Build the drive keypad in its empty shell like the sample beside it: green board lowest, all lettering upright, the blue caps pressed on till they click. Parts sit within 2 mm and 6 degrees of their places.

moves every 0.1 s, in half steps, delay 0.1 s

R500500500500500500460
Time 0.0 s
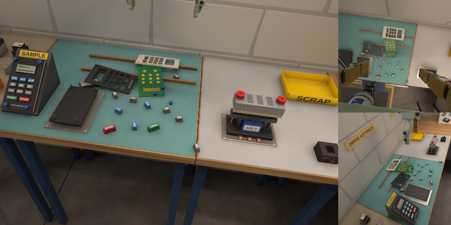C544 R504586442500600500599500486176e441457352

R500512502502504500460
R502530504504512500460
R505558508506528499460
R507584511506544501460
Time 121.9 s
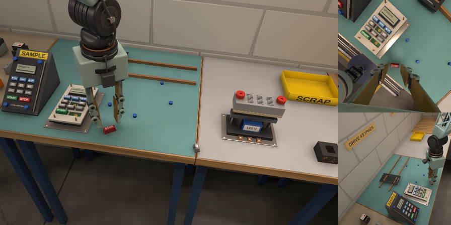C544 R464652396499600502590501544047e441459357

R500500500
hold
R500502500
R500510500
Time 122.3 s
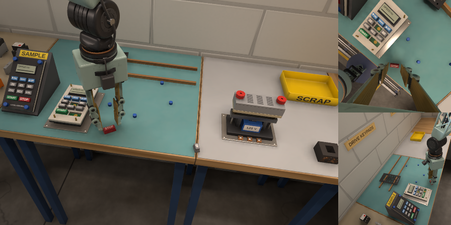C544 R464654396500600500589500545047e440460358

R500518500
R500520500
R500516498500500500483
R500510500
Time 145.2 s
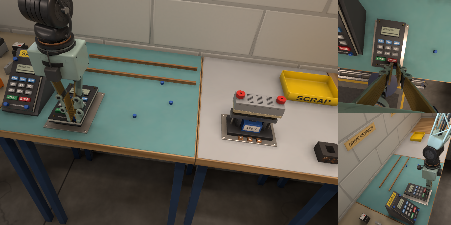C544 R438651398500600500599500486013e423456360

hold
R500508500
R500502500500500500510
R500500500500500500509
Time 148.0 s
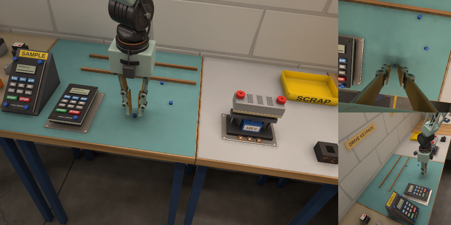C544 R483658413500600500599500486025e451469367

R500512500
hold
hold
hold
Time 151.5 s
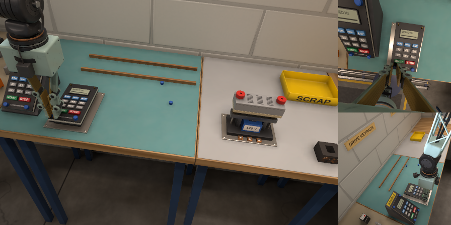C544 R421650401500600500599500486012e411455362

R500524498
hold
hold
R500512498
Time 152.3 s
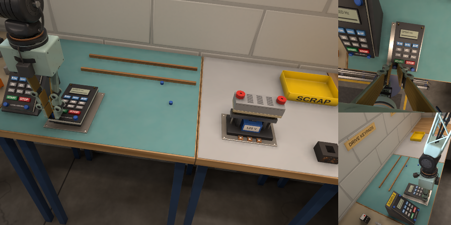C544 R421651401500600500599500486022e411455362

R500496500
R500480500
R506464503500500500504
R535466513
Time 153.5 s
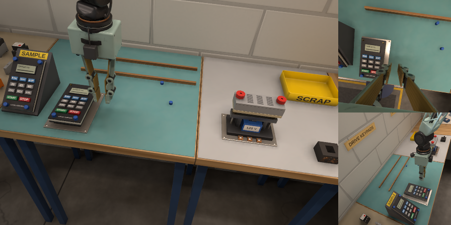C544 R461643415498600500599502486025e432458360

R618502540
R618502540
R618502540
R618504542
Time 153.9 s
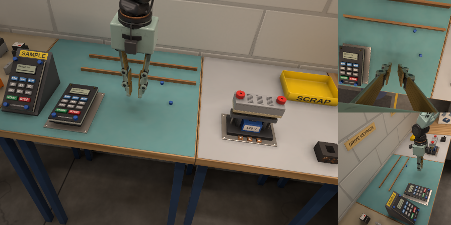C544 R483643422498600500599502487025e446465363

R616510542
R604528537
R587544530
R556552519
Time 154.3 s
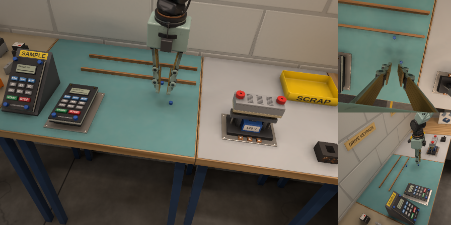C544 R509647431498600499599502486025e459474368

R525544510
R506526503
hold
hold
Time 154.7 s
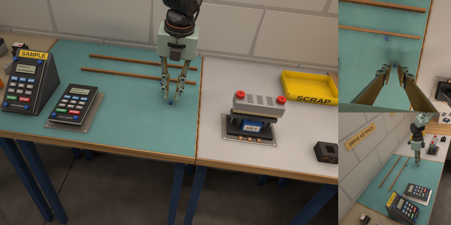C544 R515654433499600500599501486025e466482372

hold
R500514500
R500526498
R500530498
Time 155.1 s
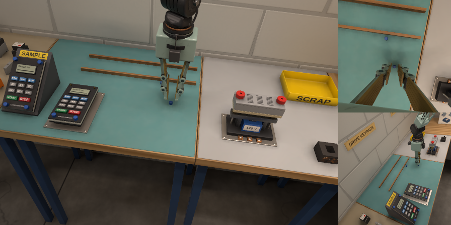C544 R515656432500600500599500486025e466482372

R500522500500500500475
R500512502
hold
hold
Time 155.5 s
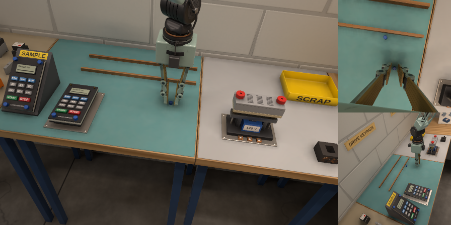C544 R515660432500600500599500486020e467485374

hold
hold
R500496498
R500478498
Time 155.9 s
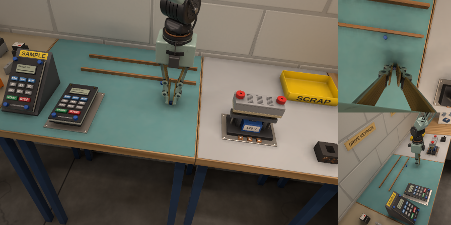C544 R515660432500600500599500486012e467485374

R496458500
R480436502
R458428504
R426442505
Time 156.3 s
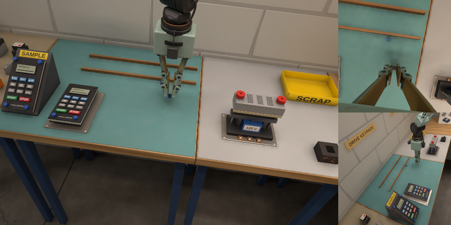C544 R512650433500600501599500486012e464479371

R400464509498500500500
R386486510
R382494509
R384502510
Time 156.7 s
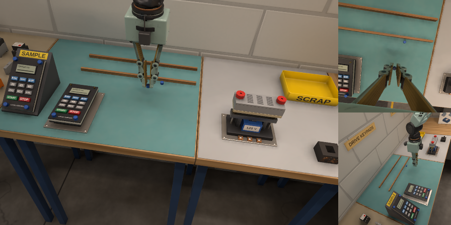C544 R490643434502600500599498486012e449470369

R384502510
R382502509
R384502508
R388504508
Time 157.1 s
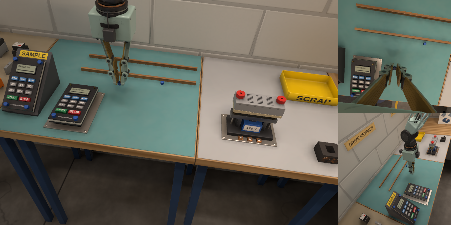C544 R466643437502600500599498486012e435466371

R400510509
R428518506
R456520504
R482514502
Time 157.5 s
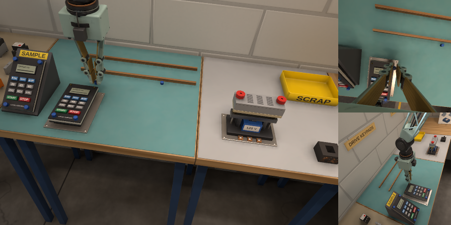C544 R447645438502600500599498486012e424464373

hold
hold
R500502500
hold
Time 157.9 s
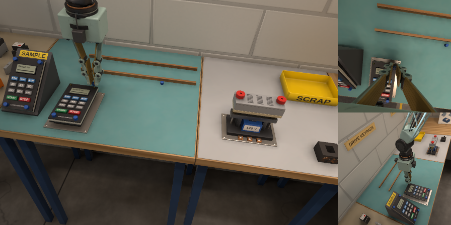C544 R446647438500600500599500486012e424465375

hold
R500502500
hold
hold
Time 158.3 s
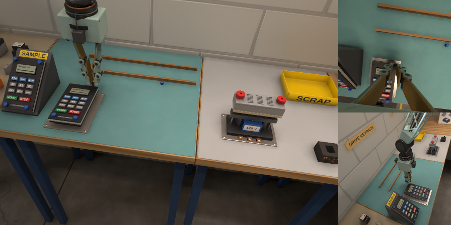C544 R446647438500600500599500486012e424465375

hold
R500510500
R500520500
R500524500
R500518500
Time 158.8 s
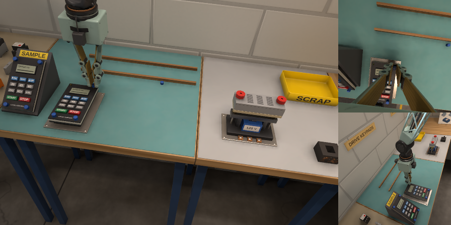C544 R446649438500600500599500486012e424466376

R500518500
R500522500
R500524500
hold
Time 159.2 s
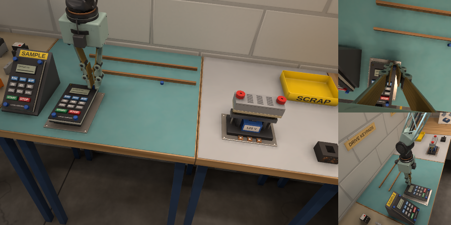C544 R446651438500600500599500486012e425467378

hold
R500514500
R500504500500500500510
R500502498500500500509
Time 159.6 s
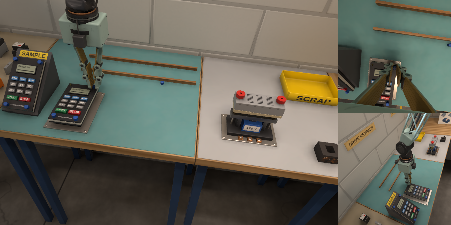C544 R446651438500600500599500486012e425467377

hold
R500502500
R500496502
R500478502
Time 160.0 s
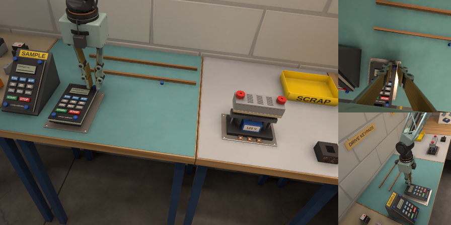C544 R446651438500600500599500486022e425467377

R508464503500500500504
R537466511
R573480526
R604492535
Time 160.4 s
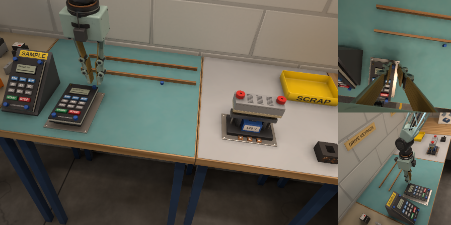C544 R447646439500600500599500486021e425465374

R616498538
R622500539
R622502541
R622502541
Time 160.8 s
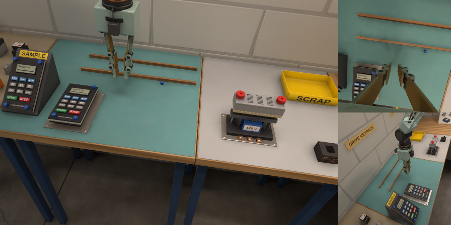C544 R472644447498600499599501486026e439471377

R620508539
R612526536
R595544532
R560552521
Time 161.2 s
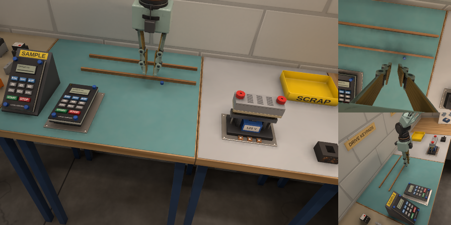C544 R497646455498600499599502486026e453482381

R527546508
R506526501
R500510502
hold
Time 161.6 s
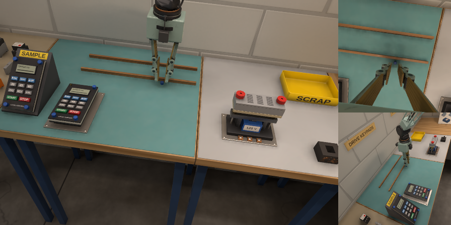C544 R506655458499600499599501486026e460490386

hold
R500514500
R500526500
R500530500
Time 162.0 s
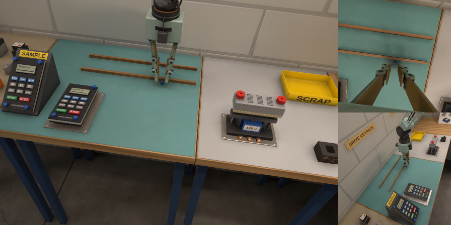C544 R506655458500600500599500486026e459490386

R500522500502500500474
R500510500
R500504500
hold
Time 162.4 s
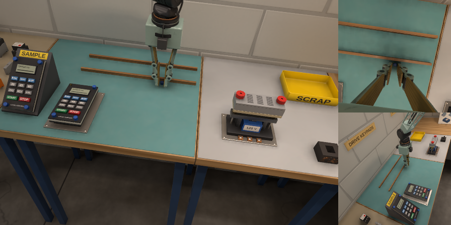C544 R506660458500600500599500486014e460492387

R500496500
R500480500
R494456499498504500500
R475434494500516500500
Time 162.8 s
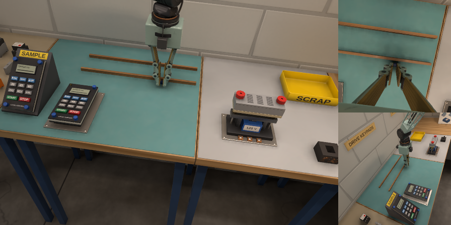C544 R506659458500600500599500486012e460491387

R453426490500530500500
R422442483498544500500
R398466479496552502500
R386490478496560502500
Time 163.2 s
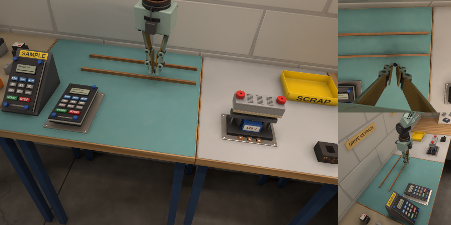C544 R496645456501600501594500466012e451480380

R385496476498564502500
R389500476498566504500
R391502474498568504500
R392502478498568504500
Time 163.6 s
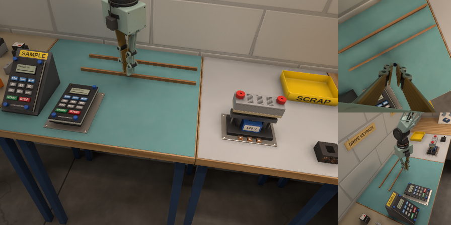C544 R475643451502600501573499431012e436472378

R390502478498566504500
R388500478498564504500
R385500476500562504500
R385504476498556504500
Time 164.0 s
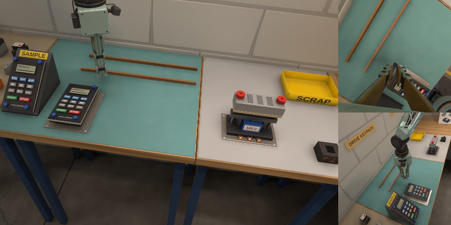C544 R448643446502600500525500403012e423466376

R387506476498548504500
R408514480498534504500
R438518485498518504500
R469518495
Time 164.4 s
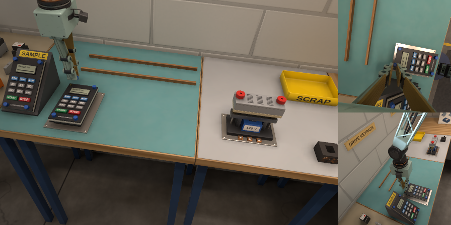C544 R425645441502600500489500401012e410463375

R490512499
R498502500500500504500
hold
hold
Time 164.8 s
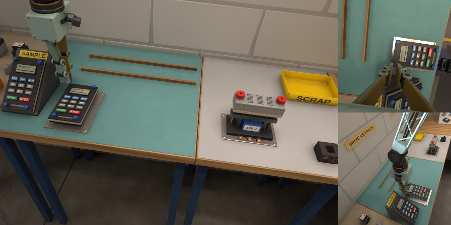C544 R421647441500600500487500401012e409464377

R500512500
R500522498
R500526500
R500520500
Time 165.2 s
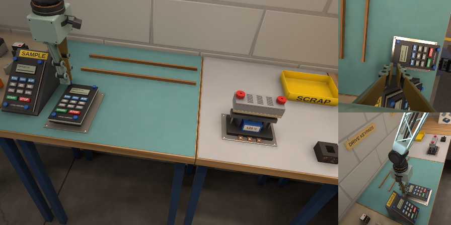C544 R421649440500600500486500401012e410465378

R500528500
R498524498
R500500500
R500500500500500498500
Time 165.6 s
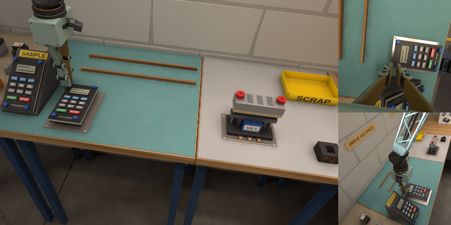C544 R422651440500600500487500401012e410466379

hold
hold
hold
R498500500
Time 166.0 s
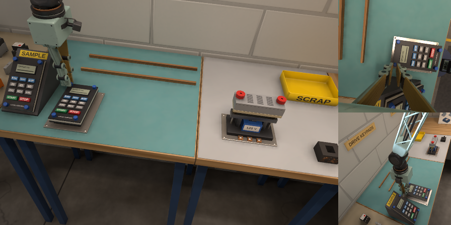C544 R422651440501600500487500401012e409466379

R498500498500500500510
R498500498500500500509
hold
hold
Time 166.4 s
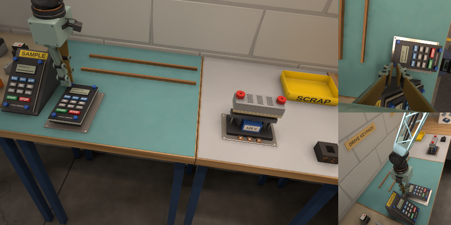C544 R422651440500600501487501401013e410466379

R500498500
R500482500
R500460500500500500539
R508436499
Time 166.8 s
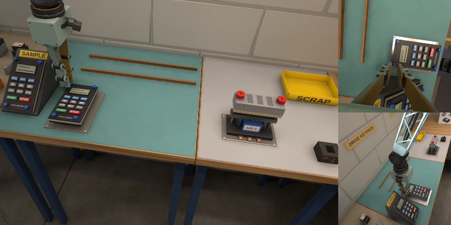C544 R421649440500600500487500401021e409465378

R520422500
R542424498
R566438496
R590462496
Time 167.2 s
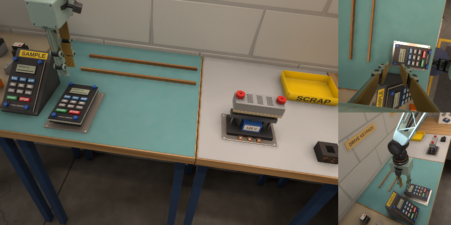C544 R426634440501600501487501401051e410457367

R604482495498500502500
R604496497
R596502495
R570500496
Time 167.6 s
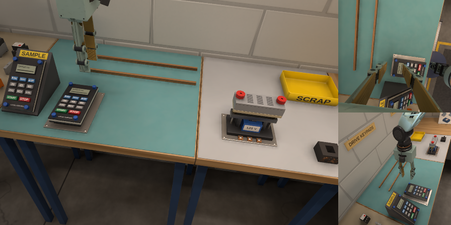C544 R446628439498600500487500401060e421457363

R546502498
R522502498
R508502499
hold
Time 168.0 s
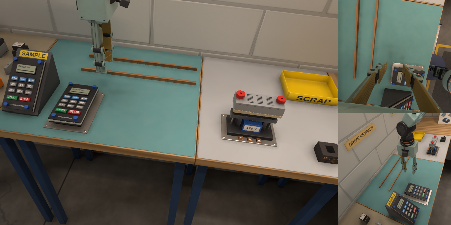C544 R457628438498600500487500401060e427458363

hold
hold
hold
R502498500
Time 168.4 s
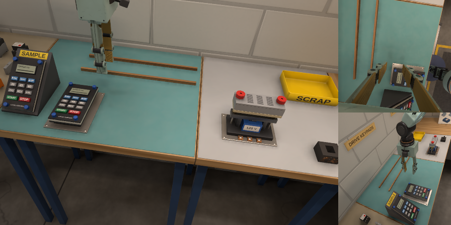C544 R457629438499600500487500401060e426458363

hold
hold
hold
hold
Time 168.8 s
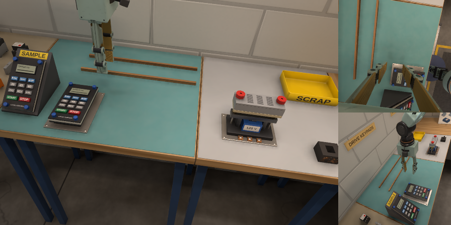C544 R458628438499600500487500401060e426458363

hold
hold
hold
hold
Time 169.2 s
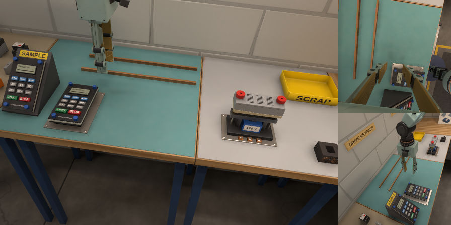C544 R458628438499600500487500401060e426458363

hold
hold
hold
hold
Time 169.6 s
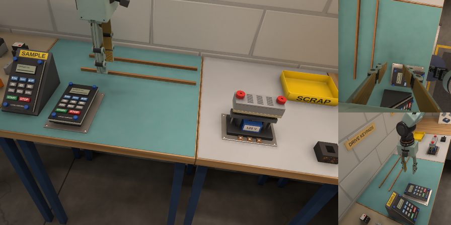C544 R458628438499600500487500401060e426458363

done
